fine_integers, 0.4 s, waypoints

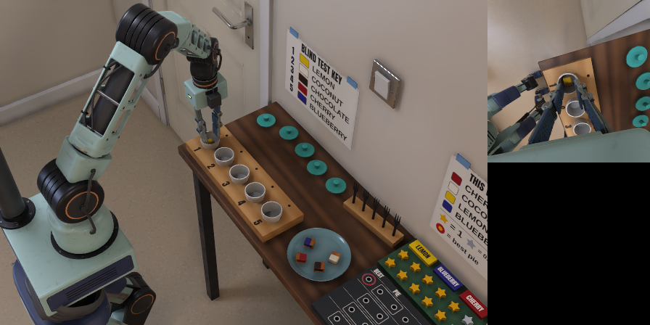R 469 189 901, 1 0 -100, 100 -3 1, 28. Base. Camera -136 -929 2164, 36 57 -74, 83 -56 -2
46881,18916,90055,22462,21894,124,2754,0,0,0

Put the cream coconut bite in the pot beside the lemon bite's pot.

48276,4533,92392,25498,18226,202,2756,2,-1,0
